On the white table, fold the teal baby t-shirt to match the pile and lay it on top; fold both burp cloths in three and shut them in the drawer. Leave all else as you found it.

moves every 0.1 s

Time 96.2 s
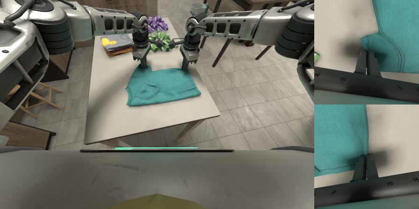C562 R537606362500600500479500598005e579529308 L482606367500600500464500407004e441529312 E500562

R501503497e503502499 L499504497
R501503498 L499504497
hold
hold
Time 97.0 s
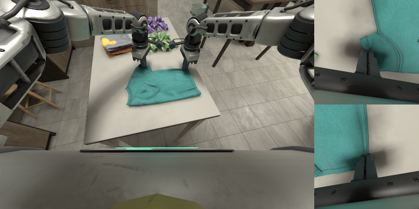C562 R537606361500600500480500598002e579529307 L482606366500600500464500407003e440528312 E500562

hold
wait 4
R501501498502499501500 L499500497502497499500
R501499498505499501500 L499495496505494498500
R501497498506500502500 L500490495506493498500
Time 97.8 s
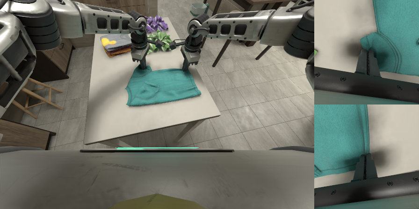C562 R538606361499600505480495598002e582528306 L482605365502600505470505405003e436526312 E500562

R501495497506500502500 L501487494506493498500
R500494497506500502500 L502486493506493497500e485481497
R500493497506499502500 L502485492506494497500e487478496
R501493496506499502500 L502484490506494498500e487480495
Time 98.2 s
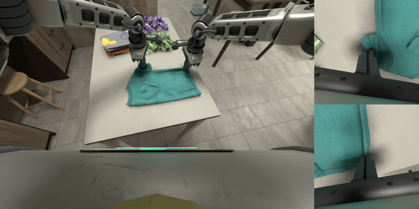C562 R538603359496599513479487597002e588526304 L483599362505599514478514403003e430518310 E500562

R501493495506500502500 L502484488506493498500
R501493495506500502500 L502485486506493497500
R501493494506500502500 L503485484506493497500
R501494493506500502500 L503486481506493498500
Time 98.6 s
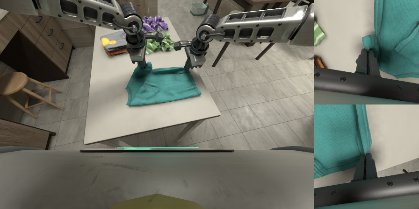C562 R538600357493597523480476595002e594524300 L484591355507597525491525404003e424509308 E500562

R502495492506499502500 L504488480505493498500
R502495492506499502500 L504489479505493497500
R502496492506500502500 L504491478506494497500
R501497492506500502500 L504494477506493498500
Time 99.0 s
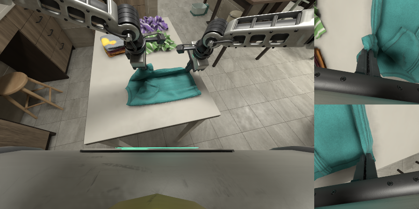C562 R539598353490594532480466592002e600523296 L486587345508594534501534406003e421503305 E500562

R501498491506500502500 L505496476506493498500
R502499491506500502500 L505498477506493497500e504491498
R502500491506499502500 L504501477506493497500
R501502491506499502500 L504504478506493498500
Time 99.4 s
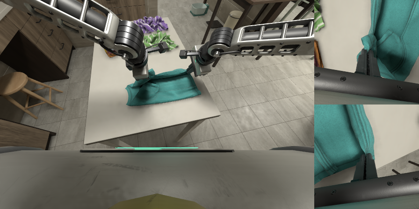C562 R540597349487590541480457588002e605523292 L487586334507590544512543410003e422499304 E500562

R501503492506500502500e508500493 L504507479506493498500
R502503493506500502500e508502493 L504509481506493498500
R501503494506500502500 L503510483506493498500
R501504494506500502500 L503511485506493497500
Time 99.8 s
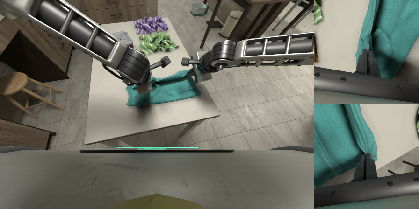C562 R540599346484586549482449584002e608525289 L489591326505585552523550417003e427502306 E500562

R501504495506499502500 L503511487506493497500
R501505496506499502500 L502512489506493498500
R500505497506500502500 L502512491506493498500
R501505498506500502500 L501512493506493497500
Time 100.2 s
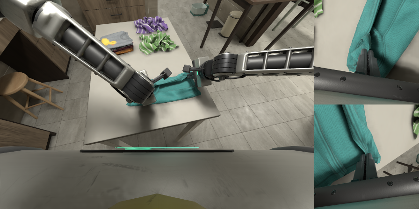C562 R540601344481580557483441579002e611529286 L490596322502580560533556424003e433510310 E500562

R501505497506500502500 L501511494506493497500
R500504498507500502500 L501510495506494497500
R500503499506500502500 L500509497506494498500e514513503
R500502499504499501500 L500506499504496499500
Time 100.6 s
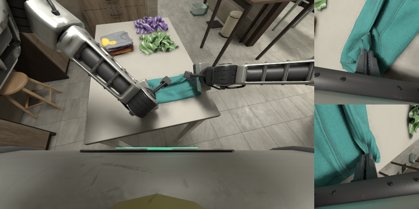C562 R541603343479574563484433573002e613533283 L490600320499574567542561433003e439517311 E500562

hold
R500500501500500500500
hold
hold
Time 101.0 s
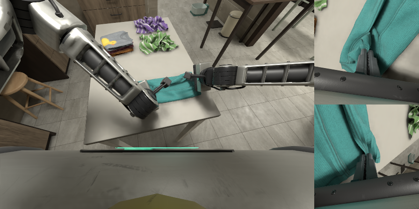C562 R541603343479574564484433573002e613533282 L490600320499574568542561433003e440517311 E500562

hold
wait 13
R500500497 L500500499
R501500494 L500501498
R501500495
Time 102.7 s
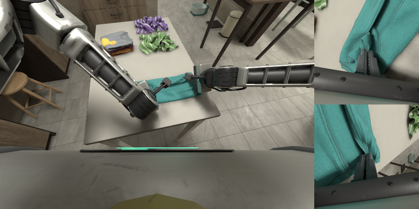C562 R541603342479574564484433573002e614534282 L490600319499574568542561434003e440517312 E500562

R500500497500500500510 L500501499500500500510
R500499499500500500506 L499500500500500500506
R500498501500500500506 L499499502
R499497503 L499498503500500500506
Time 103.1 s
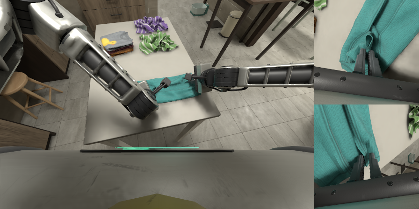C562 R541602342479574564484433573014e614533281 L490600320499574568542561433008e440517312 E500562

R499497504500500500507 L498497503500500500512
R499497503 L498497503
R499498502
hold
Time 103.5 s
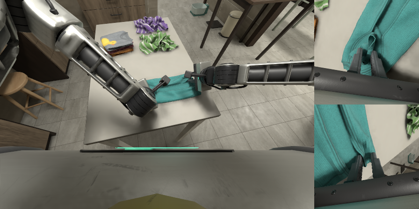C562 R540601343479574564484433573020e614533282 L489599321499574568542561433020e438516311 E500562

L500500500
R501499498 L500498498
R502497496e502496498 L500496496
R502494493e504495496 L501494493
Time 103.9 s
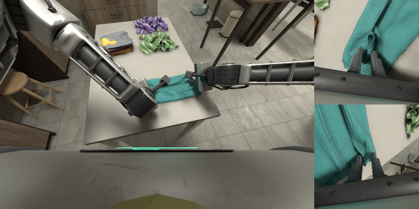C562 R541600342479574564484433573020e614532282 L489598319499574568542561433020e438516311 E500562

R502492491e505496494 L501493490
R503490490e505495493 L500491490
R504490490 L500489490
R503490492 L500489492
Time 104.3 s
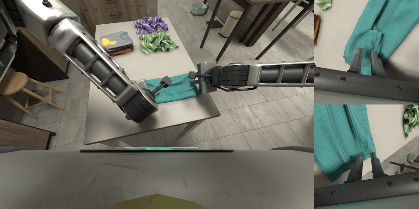C562 R542597338479574564484433573020e617530278 L490594316499574568542561433020e439514311 E500562

R503490495499500500500 L499491494499500500500
R502491497494502499500 L498492496494498500500
R502493498489504498503 L496493497489497499503
R502493499487505497500 L494493497486497498500
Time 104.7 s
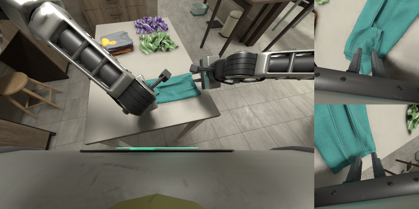C562 R543592336483581556486442580023e617526278 L488590313498581559545553428023e435511310 E500562

R503493498487504497500 L493493496486497498500
R503493498486504497500 L492492496486497499500
R503493498486505497503 L491492496486497499503e477490491
R502492498487505497500e491486510 L489492497487497499500e475491491
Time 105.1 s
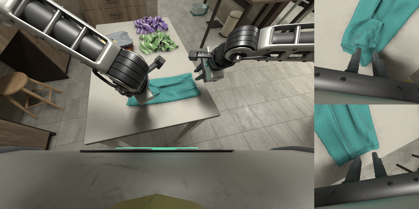C562 R545589335489591541489458590026e613521283 L485587312498591542549538421026e424506307 E500562

R502491498487504497500 L488492497487497498500e475493489
R502491499486504497500 L487492497486497498500e475497489
R502492499486505497503 L486491497486498499503e476499489
R503491499487505497500 L485491498487498499500
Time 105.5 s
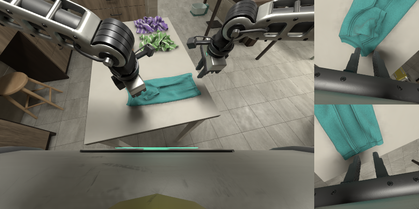C562 R546585335496598519495481598029e609516287 L478583310499598520553518417029e413505302 E500562

R503491500487504498500 L484491498487497499500
R502490501487504498500 L483490499486497499500
R502491501487504497500 L483491499487497499500
R501494500492503498500 L489494500492498499500
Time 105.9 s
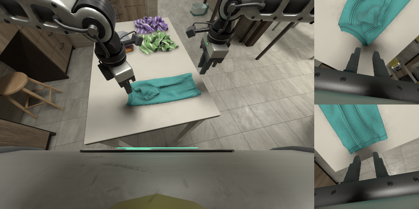C562 R547581335500600500500500600029e604514292 L471579310500600501557501418029e403506297 E500562

R500498500 L497498500
R500500500500500500500
hold
R499500499 L498500500500501500500
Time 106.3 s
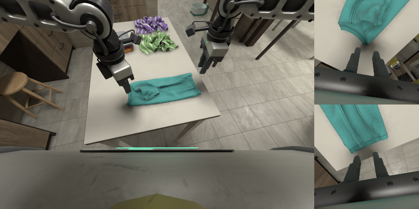C562 R546581335500600500501500600029e603514292 L471579310500600500557500418029e402506296 E500562

R497494495500502504500 L491495499501505497500
R494488490500504508500 L484490498502509493500
R492485487499504509500 L480487497502511491500
R491485487499504509500 L480487497502511491500
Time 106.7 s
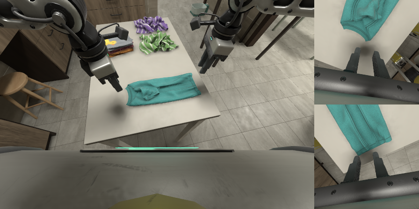C562 R544576331491600499505501600029e607513289 L465575309509600501547497412029e392508288 E500562

R492485488499505509500 L480488497502511491500
R492485488499505509500 L480488497502511491500
R492485488499504509500 L480487497502511491500
R492485488499504509500 L480487497502511492500
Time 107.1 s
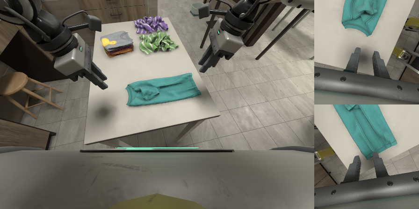C562 R540569325475597499512504599029e612514284 L455568307525597502528494404029e379513273 E500562

R492485487499504509500 L480487497502511492500
R493486488499504508500 L482488498502511492500
R496492493499503505500 L489493499501507495500
hold
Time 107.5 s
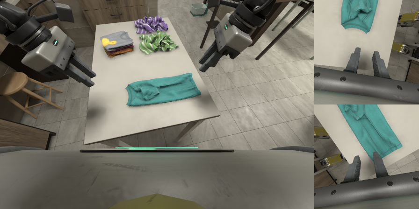C562 R538564321466594500517506598029e615514279 L449564307534594500516494401029e374517262 E500562

R500500501
L500500500500500500500
hold
B500500499
